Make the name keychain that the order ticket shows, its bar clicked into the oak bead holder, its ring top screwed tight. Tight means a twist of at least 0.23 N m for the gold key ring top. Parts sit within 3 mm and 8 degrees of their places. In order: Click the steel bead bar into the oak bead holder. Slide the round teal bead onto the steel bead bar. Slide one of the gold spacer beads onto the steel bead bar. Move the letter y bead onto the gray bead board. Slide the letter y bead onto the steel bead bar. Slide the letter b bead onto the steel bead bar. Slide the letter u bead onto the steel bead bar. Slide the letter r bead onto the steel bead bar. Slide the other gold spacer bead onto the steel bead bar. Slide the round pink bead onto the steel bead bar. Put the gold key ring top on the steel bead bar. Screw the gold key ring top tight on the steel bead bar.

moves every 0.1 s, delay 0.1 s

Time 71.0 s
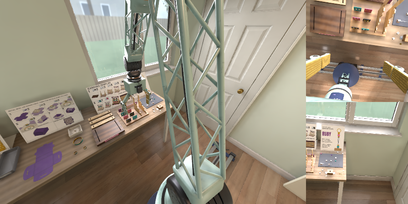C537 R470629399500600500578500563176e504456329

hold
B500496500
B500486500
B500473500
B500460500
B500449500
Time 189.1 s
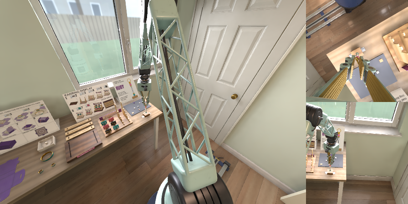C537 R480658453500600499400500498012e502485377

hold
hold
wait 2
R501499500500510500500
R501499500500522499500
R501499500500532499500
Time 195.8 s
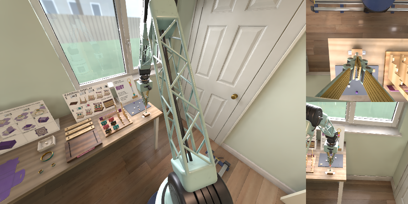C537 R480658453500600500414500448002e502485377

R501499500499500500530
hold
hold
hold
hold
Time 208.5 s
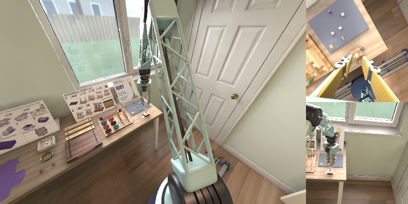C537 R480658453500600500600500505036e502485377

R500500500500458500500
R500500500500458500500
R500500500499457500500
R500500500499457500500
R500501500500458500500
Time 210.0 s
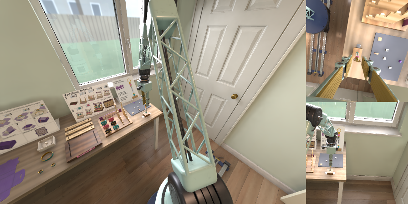C537 R480658453500600500427500568036e502485377

R500500500500458500500
R500500500499460500479
R500500500499465500500
R500500500500474500500
R500500500500486500500
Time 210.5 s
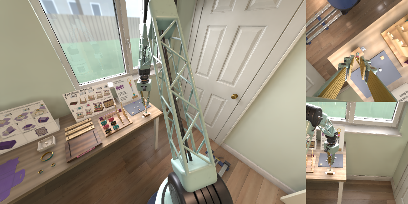C537 R480658453501600499400501505016e502485377

hold
hold
R500500500500501500485
hold
hold
hold
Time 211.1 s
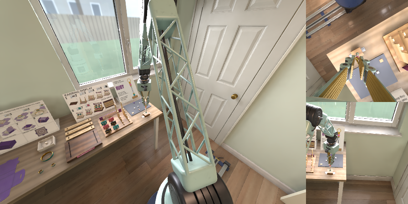C537 R480658453501600499400501498013e502485377

hold
hold
hold
hold
R501499500500510500500
R501499500500521500500
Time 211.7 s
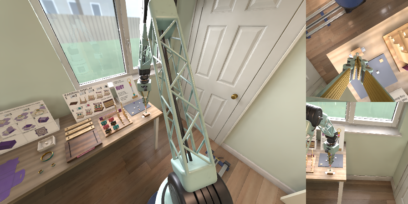C537 R480658453500600499400500499002e502485377

R501499500500531500500
R500499500500538500500
R500499500500541499500
R500499500500542499500
R500499500500541499500
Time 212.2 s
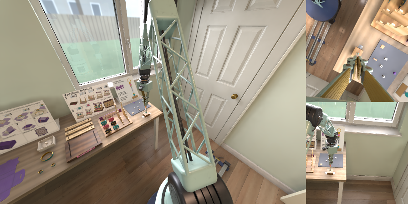C537 R480658453500600499418501557002e502485377

R501499500501542500500
R500499500501542499500
R500499500500540499500
R500499500500531499500
R500499500500521499500
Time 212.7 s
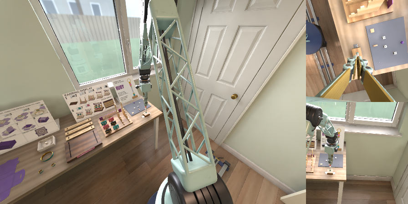C537 R480658453500600499476501597002e502485377

R500499500501515499500
R500499501500514499500
R500499500500515499500
R500500500500496500500
hold
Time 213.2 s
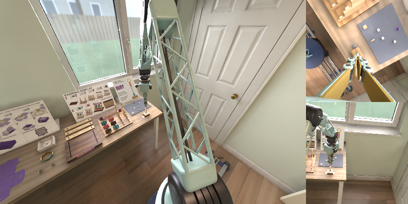C537 R480658452500600499501501600002e502485377

hold
hold
hold
R500500500500510500500
R500500500500522500500
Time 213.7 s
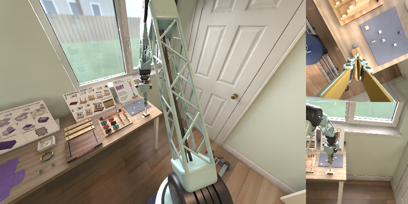C537 R480658453500600500493500600002e502485377

R500500500500531500500
R500500500500533500500
R500500500500526500500
R500500500500518500500
R500500500500513500500
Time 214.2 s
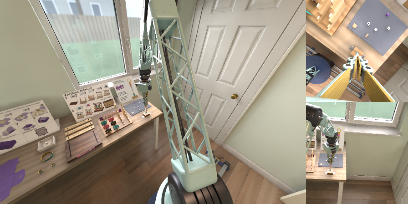C537 R480658452500600500538500592002e502485377

R500500500500513500500
R500500500500513500500
R500500500500514500500
R500500500500519500500
R500500501499524500500
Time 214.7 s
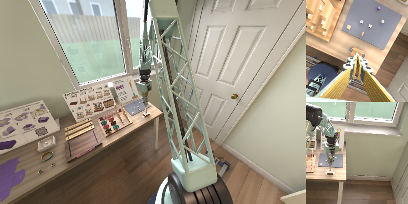C537 R480658452500600500558500582002e502485377

R500500501499523500500
R500500501500518500500
hold
R500500501500504499500
hold
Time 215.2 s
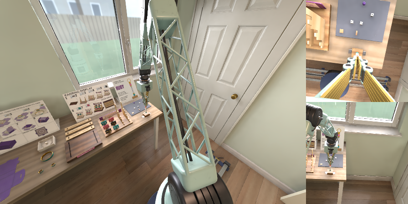C537 R480658452500600500578501562002e502485377

R500500500500502500500
hold
hold
hold
hold
R500500501500512500500
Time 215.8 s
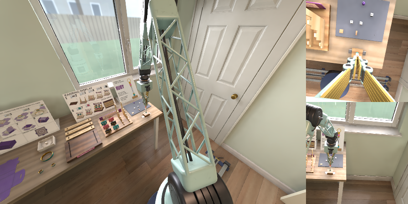C537 R480658452500600500579500562002e502485377

R500500501500523500500
R500500501500530500500
R500500501500531500500
R500500501500530500500
R500500501500527500500
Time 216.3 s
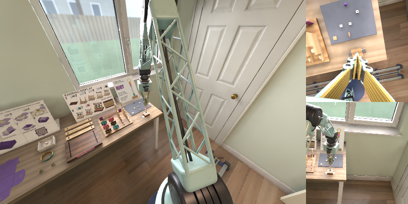C537 R480658452500600500597500526002e502485377

R500500501500517500500
R501500501500508500500
hold
hold
R500500500500500500500
hold
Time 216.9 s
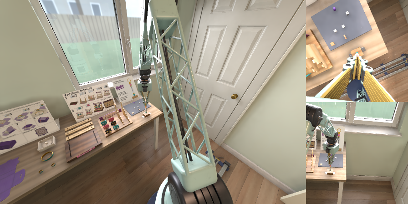C537 R480658452499600500600501507002e502485377

hold
hold
R500500500500500500500
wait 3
R500500500500501500534
hold
hold
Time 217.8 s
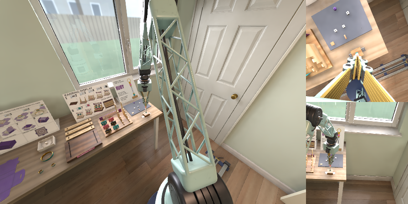C537 R480658452499600500600501508002e502485377

hold
hold
hold
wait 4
R500501500500501500500
R499501500500502500500
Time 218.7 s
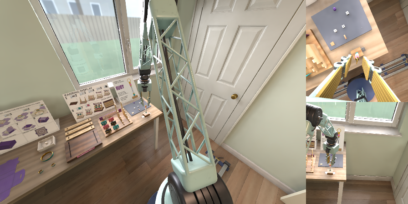C537 R480658452499600500600501507040e502485377

hold
hold
hold
R501484501
R501468501
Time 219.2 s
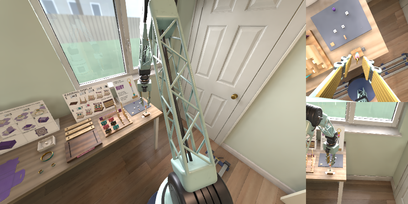C537 R480658452499600500600501506040e502485377

R501455500
R500456500
R500460500499500499500
R500465500
R499479501
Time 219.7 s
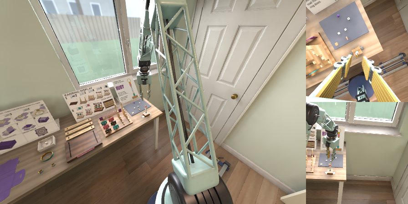C537 R480638453500600501600500506040e505476367

R500493500
R500501500499500500500
R500501500
hold
hold
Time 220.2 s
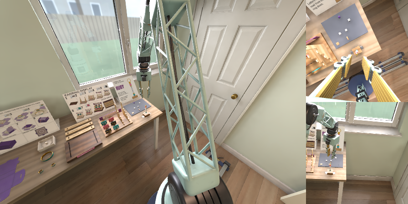C537 R480633452500600500600500506040e506474365

hold
hold
hold
hold
hold
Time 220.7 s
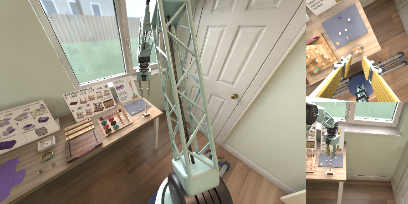C537 R480633453500600500600500506040e506474365

hold
hold
hold
hold
hold
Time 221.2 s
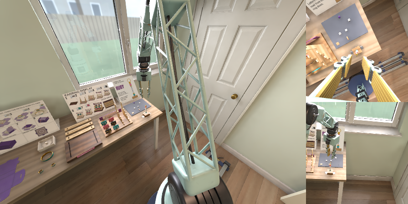C537 R480633453500600500600500506040e506474365

done
